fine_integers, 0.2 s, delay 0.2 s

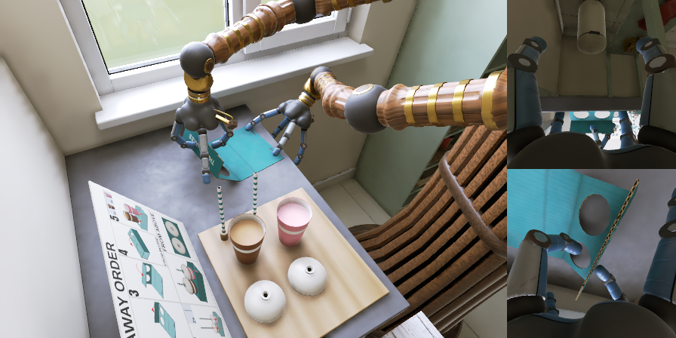R 742 -174 936, 7 1 -100, 99 14 7, 45, tips 0 -36 165, 146 0 157, -4 28 164, -146 0 158. L 503 -317 809, 59 39 -71, -81 31 -50, 195, tips 0 110 179, 110 0 179, -1 -110 178, -110 0 179. Base. Camera 628 514 1585, -4 -67 -74, -100 5 1
74161,-17404,93620,20241,23418,745,4485,0,-3621,16531,14604,19,15742,-423,2824,16356,-14576,4,15760,50332,-31658,80924,-14950,18324,-956,19540,0,10965,17890,10982,0,17880,-51,-11047,17830,-11010,-24,17862,0,0,0

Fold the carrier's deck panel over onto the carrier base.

75740,-16331,100592,21217,24501,-1934,5137,0,-3525,16432,14597,19,15750,-17,3577,16580,-14638,4,15731,50406,-31439,79429,-15441,18938,-965,18569,0,10976,17883,10985,0,17878,249,-8331,18638,-7247,487,18677,3,0,5
